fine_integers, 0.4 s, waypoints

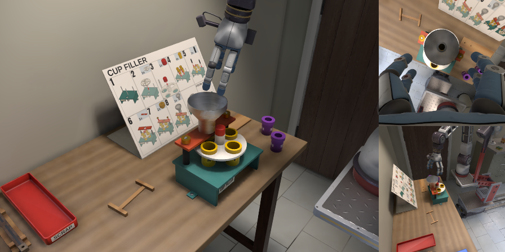R 696 225 312, 19 10 -98, 44 -90 0, 115, tips 19 -66 146, 18 65 147, -18 66 146, -18 -66 147. Base. Camera 236 836 657, 57 -61 -55, -74 -68 -1
69556,22541,31150,-29947,-6953,-3147,11494,1873,-6576,14624,1842,6518,14685,-1842,6570,14640,-1842,-6570,14673,0,0,0

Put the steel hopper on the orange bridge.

67763,21507,33221,-30071,-6945,-3123,11589,1871,-6567,14628,1842,6517,14680,-1842,6579,14632,-1842,-6586,14683,-6,1,5
